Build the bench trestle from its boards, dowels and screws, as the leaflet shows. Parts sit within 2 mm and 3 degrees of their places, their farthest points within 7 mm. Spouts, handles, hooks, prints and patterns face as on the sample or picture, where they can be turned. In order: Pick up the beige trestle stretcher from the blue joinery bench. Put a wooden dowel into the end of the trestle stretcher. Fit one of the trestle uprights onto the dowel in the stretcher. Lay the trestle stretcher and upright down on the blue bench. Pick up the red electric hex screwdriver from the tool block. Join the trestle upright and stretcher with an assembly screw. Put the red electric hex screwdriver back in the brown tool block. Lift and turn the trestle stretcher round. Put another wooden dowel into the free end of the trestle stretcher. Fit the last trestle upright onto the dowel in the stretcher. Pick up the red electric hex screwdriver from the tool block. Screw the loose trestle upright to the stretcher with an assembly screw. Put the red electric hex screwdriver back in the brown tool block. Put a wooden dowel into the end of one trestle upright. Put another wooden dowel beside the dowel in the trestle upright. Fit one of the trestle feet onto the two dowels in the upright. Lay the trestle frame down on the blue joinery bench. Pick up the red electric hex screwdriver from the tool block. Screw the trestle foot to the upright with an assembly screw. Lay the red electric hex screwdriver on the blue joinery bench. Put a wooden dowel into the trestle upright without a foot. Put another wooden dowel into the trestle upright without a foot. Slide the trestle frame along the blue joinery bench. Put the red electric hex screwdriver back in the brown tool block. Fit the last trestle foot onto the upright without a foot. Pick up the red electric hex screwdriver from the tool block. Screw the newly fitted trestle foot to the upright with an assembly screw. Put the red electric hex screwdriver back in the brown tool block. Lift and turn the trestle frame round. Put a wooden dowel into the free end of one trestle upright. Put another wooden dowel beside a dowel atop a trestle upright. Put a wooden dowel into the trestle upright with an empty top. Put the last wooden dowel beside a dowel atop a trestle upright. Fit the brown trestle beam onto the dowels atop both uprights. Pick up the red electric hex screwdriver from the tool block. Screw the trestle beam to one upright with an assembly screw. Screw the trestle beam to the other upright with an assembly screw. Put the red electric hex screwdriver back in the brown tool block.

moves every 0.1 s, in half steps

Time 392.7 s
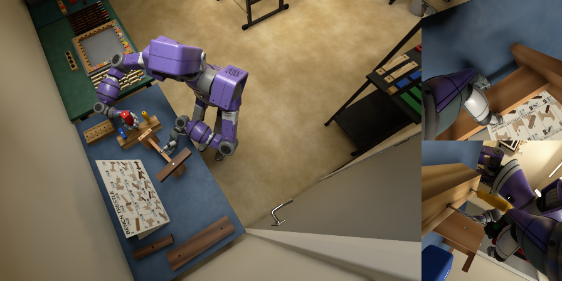C568 R375781383552513416585499553016t510529622i520564625m505556623r488558621e358749472 L415804352430501428498400501063t515491624i521413626m504413625r488413622e509785356

Rt505480502i501520500m500522503r500518500
Rt504480501i501519500m500523502r500520500
Rt502488501i501511500m499516501r500515500
Rt501496500r500511500
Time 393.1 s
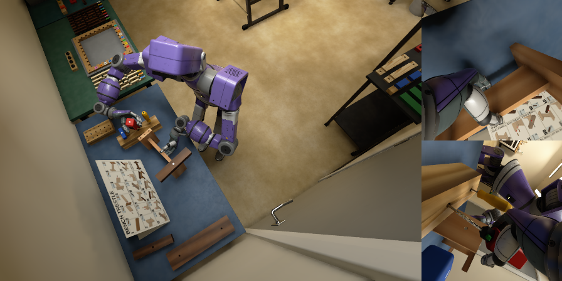C568 R375781383552513416585499553058t514509624i521584625m504581625r488579622e359749472 L415804351430501428498400501063t515491624i521413626m504413625r488413622e509785356

Rr500507500
Rm500501500
Rr500501500
hold
